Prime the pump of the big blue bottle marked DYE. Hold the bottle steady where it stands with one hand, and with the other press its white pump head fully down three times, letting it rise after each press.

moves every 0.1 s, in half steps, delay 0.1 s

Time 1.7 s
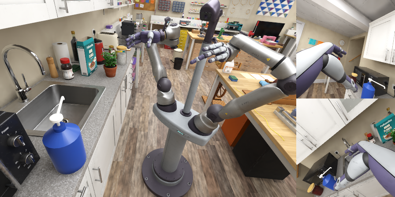C534 R490553449459532415410502544105t516488636i528615637m506616638r482616634 L555546395411534469495560580106t517512636i528385637m505384638r482384634

hold
Lt500502500i500497499m500499500
Lt500509497i501489495m500493497r500497499
Lt499518491i502479487m500488492r499492495
Lt501523484i503476481m500479485r498482488
Lt501520484i502482482m500480484r497476482
Lm500488489r498483486
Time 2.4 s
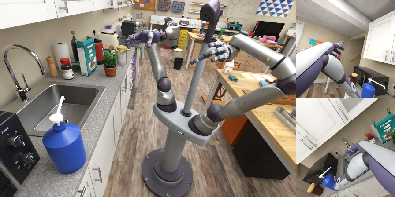C534 R490553449459532414410502544105t516488636i528615637m505616638r482616634 L555546395411534469495560580106t517533624i531362622m506367627r481371626

Lt498505494m500492492
Lt499502497m500494494r499495494
hold
Rt508504502i500504499m500501500 Lm500498498
Rt541529501i502517492m500512499r500505499
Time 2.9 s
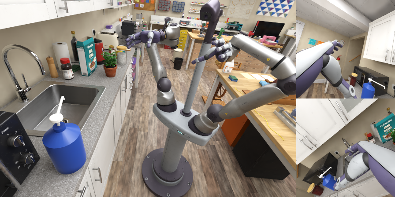C534 R490553449459532414410502544105t517488636i528615637m506616638r482616634 L555546395411534469495560580106t516541615i532356614m505354615r479355611

Rt563562485i503527485m500527494r498516494
Rt555589463i504537472m500542482r497530486
Rt512595448i503526478m500539477r497529483
Rt485568459m500523484r497527479
Rt478535479m500509491r499511490
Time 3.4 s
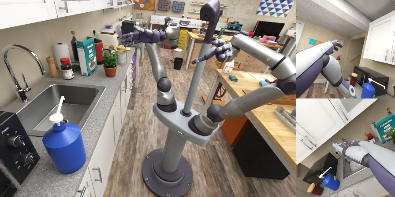C534 R490553449459532414410502544050t583592595i533655610m505662619r479647619 L555546395411534469495560580106t516541615i532356614m506354615r479355611

Rt487510495i500498502m500501499
Rt494493507i497473522m500476517r501489510
Rt491476514i493437533m500422525r505447525
Rt481461513i491412525m500389500r509398506
Rt468452501i493426508m500401466r509394470
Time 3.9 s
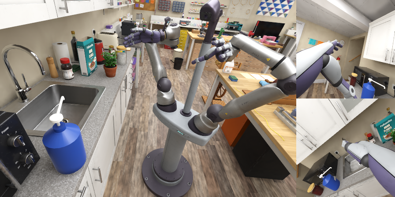C534 R490553449459532414410502544001t559597595i528614637m506615641r482623632 L555546395411534469495560580106t516541615i532356614m506354615r479355611

Rt469459493i496458497r505432460
Rt480476493i499486497
Rt490490496i500497499m500495491r500494490
Rt494497496r500497491 Lm500501501
R494500492504498501500t497498497 L493510496502500501500t500496503i499504505m500505505r501505505
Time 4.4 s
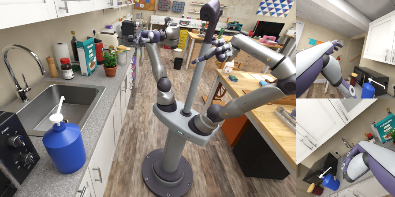C534 R490553449459532414410502544000t526550591i523555638m505537600r489532595 L555546395411534469495560580106t516541615i532356614m506354615r479355611

R485502481507496504500i500498499r500499495 L480524490503498503500
R473506463512492508500 L461546483507496506500t500496503i499505505m500505505r501504505
R461508447520488510500i500499500 L442566476510496509500t500495504i500504502m500502501r500502502
R453508437525486513500 L431580470511496511500t500499501i500501501m500501501
R452508435525486513500i500499500 L429582470513494512500t500497502i500504502m500502500
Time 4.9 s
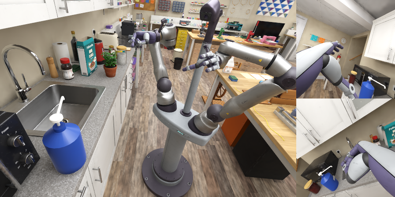C534 R483555439463540416407492537000t524549588i522552637m505537599r489531588 L545558390410530469490555583106t516535620i531362620m505360620r480360617

R450508432523484513500 L428582469514494510500t500501499i500499500m500500501
R450508432523484513500 L428580469512494510500t500501499
R450510434525486515500 L428580469511494511500i500498499
R450510432525486515500 L426582469513494512500
R452510433523484513500 L426578469514494510500
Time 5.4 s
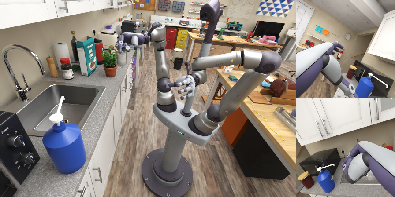C534 R470558421469555423405474520000t524549588i522552637m506537599r489531588 L525580382409524468480543588106t516536619i531361620m505360621r480360617

R452510433523484513500 L424578466512494510500
R452510433525486513500 L424576466511494511500
R450512432525486513500 L424576466513494512500
R450512432523484513500 L424574468514494510500
R450514432523484513500 L420574467514496510500
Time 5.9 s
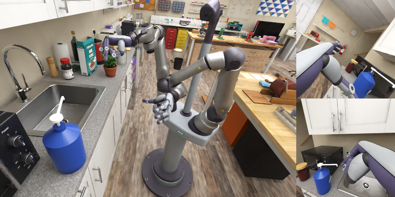C534 R457562404472569433408462499000t524549588i522552637m506537599r489531588 L505600373408519466472530591106t516536619i531361620m505360621r480360617

R452514433525486513500 L418572465511494511500
R452514433525486513500 L419570463511494511500
R452516435523486513500 L418566465512494510500
R452518435523486513500 L418564465514496510500
R452518435523486513500 L415560464513496512500
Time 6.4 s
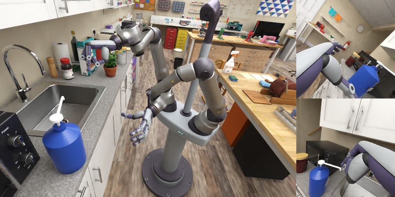C534 R443567386473580447414455476000t524549588i522552637m506537599r489531588 L482619363408514463465516592106t516536619i531361620m506360621r480360617

R452518435525486515500 L411554461511494511500
R456520442522486512500 L418544465510496509500
R464518450518488509500 L430532468510496507500
R471512463514492508500 L444520476509498507500
R478510473510494507500 L459510482505498504500
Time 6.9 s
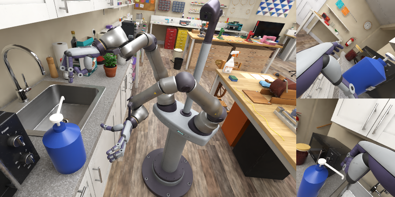C534 R432572371470587460423454456000t524549588i522552637m505537599r489531588 L461632353409509460460502592106t516536619i531361620m505360621r480360617

R488506484 L475502491
R495504495501500502500 L488500497502500501500
hold
R500500500
Li500501501m500501501
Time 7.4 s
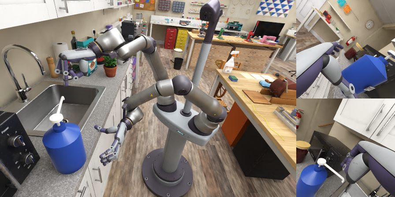C534 R429574369468587463425453453000t524549588i522552637m506537599r489531588 L456633352409509459459500591106t516536619i531361620m506360621r480360617

L488502497t500497505i499505505m500506505r501505504
L469506491
L448508485t500496504i499506504m500506504r500504504
L435508480t500496503i499507505m500505504r500504504
L434510475t500496502m500505504r500504504
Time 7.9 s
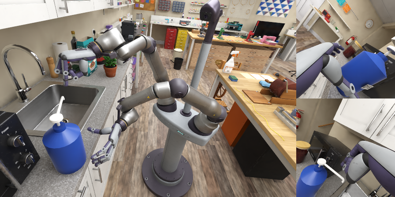C534 R429574369468587463425453453000t524549588i522552637m506537599r489531588 L448634349409509459459500591106t516532624i530367626m506367626r480365621

L440508477t500497502i499504504m500505504r501505504
L449506482t500497501i499505504m500505504r501505504
L459504482t500498501i499506504m500505504r501506504
L465504484t500498501i499507504m500505503r501505504
L474502489t500496502i499506503m500506503r501506503
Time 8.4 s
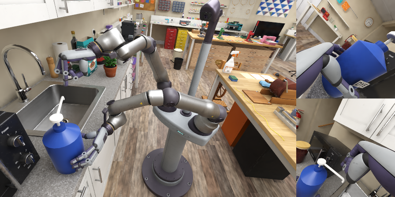C534 R429574369468587463425453453000t524549588i522552637m505537599r489531588 L434636344409509459459500591106t517527627i529377632m505375633r481373628

L485502494t500495503i499505503m500506503r501505503
Lt500495503i499505503m500505503r501506503
Lt500496503i500499500m500504503
Lt500500501i500500499m500504502r500504503
Lt500501499m500505501r500504502
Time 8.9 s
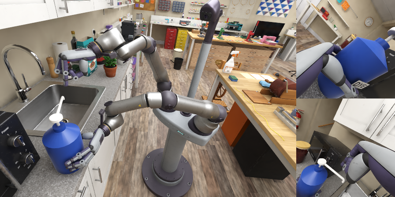C534 R429574369468587463425453453000t524549588i522552637m505537599r489531588 L431636343409509460459500591106t516522631i529379635m505383637r482381632

Lm500501500r500505501
Lt500488504i499508503m500503500r500505500
R493504494 L495500505t500477507i499514505m500506501r500504501
R482510483 L486500513t500471507i499517505m500509501r500506501
R467522468 L475500524m500510501r500507502
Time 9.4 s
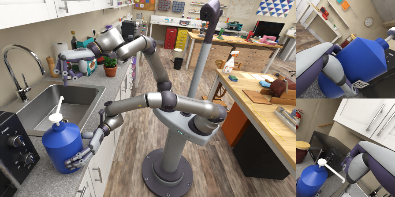C534 R428574367468587463425453453000t524549588i522552637m506537599r489531588 L430636343409509459459500591106t516518633i529381635m505383638r482384633

R454530456 L461500535t500476504i499519505m500512501r500504501
R452538456 L455500543r500505501
R459542462500500500500 L457500542t500478504r500506502
R471536471 L465500536
R481532480 L472500527
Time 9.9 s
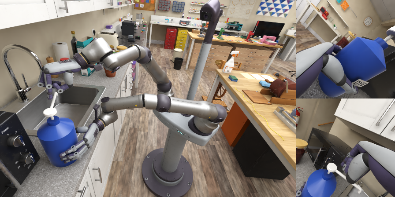C534 R418583358469588463425453453000t524549588i522552637m506537599r489531588 L421636351409509459459500591106t517516634i529380635m505382637r482382633

R490520491 L483500518t499479503i498521505r501508502
L490500512
hold
hold
R501500498
R502508494 L499498502500500500500
